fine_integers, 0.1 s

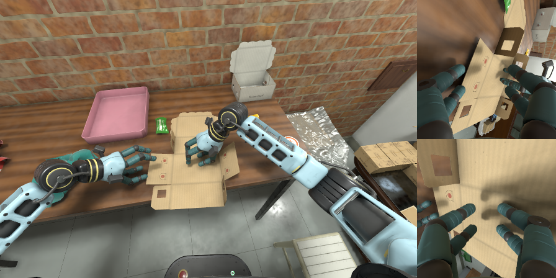R 454 35 27, -5 52 -85, 9 -84 -53, 30, tips 19 -23 131, 19 23 131, -19 23 131, -19 -23 131. L 420 193 56, 47 -64 -61, 36 -49 79, 60, tips 19 38 131, 19 -38 131, -19 -42 131, -19 38 131. Base. Head -2 52. Camera 125 0 547, 62 -2 -78, -3 -100 0
45404,3538,2736,-25833,-1415,362,3020,1857,-2294,13117,1857,2346,13122,-1857,2336,13116,-1857,-2309,13127,41968,19257,5551,21372,6946,3468,5992,1857,3784,13103,1857,-3828,13084,-1857,-4162,13124,-1857,3754,13077,0,0,0,-341,9006

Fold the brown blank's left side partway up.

45407,3472,1999,-25810,-1390,414,4317,1857,-2302,13121,1857,3686,13319,-1857,3876,13314,-1857,-2320,13134,41993,17884,8173,21301,6990,3417,6074,1857,3803,13104,1857,-3793,13132,-1857,-3766,13121,-1857,3759,13105,1,-4,-1,-343,9006
